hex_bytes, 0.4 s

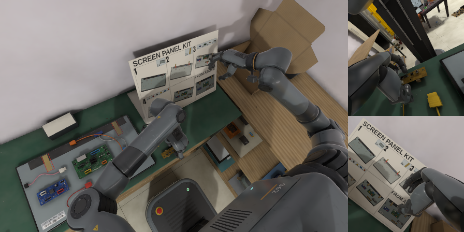R 275 522 471, -20 98 8, -65 -19 73, 42, tips 16 18 124, 26 76 124, 6 76 125, -13 41 66. L 130 724 194, 3 100 -3, -73 4 68, 16, tips 17 -23 107, 26 -69 109, 6 -44 75, -13 -40 67. Base. Camera 733, 16 89 43, 98 -18 0

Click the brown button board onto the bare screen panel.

80080080080080080091B800800800800800800800800800800800800800800800800800800E868008008007FA842800800800800800800800800800800
